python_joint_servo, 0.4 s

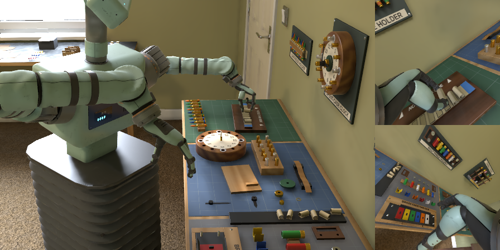R joints 117 76 -90 127 -125 77 -129, 468 -148 276, 1 0 -100, 99 17 1, 81, tips 13 -10 103, 18 89 104, 3 90 105. L joints -47 49 52 94 112 -62 9, 181 664 68, 18 -27 -95, -83 -56 0, 9, tips 13 -23 104, 13 -52 105, 6 -37 56. Torso joints 223. Base. Camera 1002 -752 753, -57 70 -42, 78 63 -1
right.servo_j([2.050, 1.326, -1.577, 2.214, -2.176, 1.352, -2.260])
right.gripper.move(0.081)
right.move_thumb(0.013, -0.010, 0.103)
right.move_index(0.018, 0.089, 0.104)
right.move_middle(0.003, 0.090, 0.105)
left.servo_j([-0.822, 0.860, 0.914, 1.645, 1.960, -1.080, 0.157])
left.gripper.move(0.009)
left.move_thumb(0.013, -0.023, 0.104)
left.move_index(0.013, -0.052, 0.105)
left.move_middle(0.006, -0.037, 0.056)
torso.move(0.223)
base.move(0.000, 0.000, 0.000)

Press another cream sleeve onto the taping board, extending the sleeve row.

left.servo_j([-0.799, 0.833, 0.878, 1.629, 1.888, -1.027, 0.174])
left.gripper.move(0.000)
left.move_thumb(0.013, -0.029, 0.103)
left.move_index(0.014, -0.046, 0.103)
left.move_middle(0.006, -0.037, 0.055)
